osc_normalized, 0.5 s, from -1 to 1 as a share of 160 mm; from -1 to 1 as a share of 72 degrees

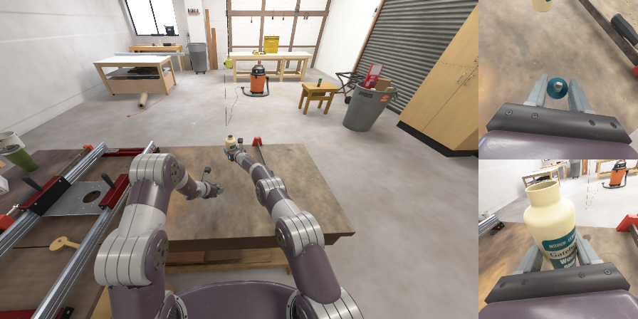R 809 21 181, 88 37 -29, 39 -92 0, 61. L 571 89 110, 60 -40 -69, -55 -83 0, 41. Camera 30 -3 767, 76 -3 -65, -4 -100 0

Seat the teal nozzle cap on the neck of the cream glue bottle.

[-0.001, 0.002, 0.005, 0.000, 0.000, 0.000, -0.07, -0.004, -0.004, 0.006, 0.000, -0.005, 0.000, 0.33]
